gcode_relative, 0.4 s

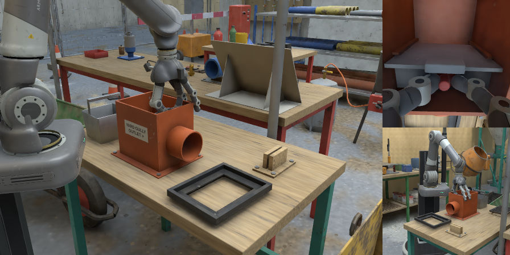R 430 183 179, 3 1 -100, 81 58 3, 14, tips 0 -20 174, 30 96 175, 0 17 177, -30 96 175. Base. Camera 298 -865 545, 17 91 -37, 98 -19 -1

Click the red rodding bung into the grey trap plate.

G91 G1 X0.1 Y-0.1 Z11.1 A0.0 B0.0 C0.0 S29.1
M100 (thumb) 0.0 -40.2 18.5
M100 (index) 0.0 23.7 -13.9
M100 (middle) 0.0 57.0 33.7
M100 (ring) 0.0 24.1 -15.1
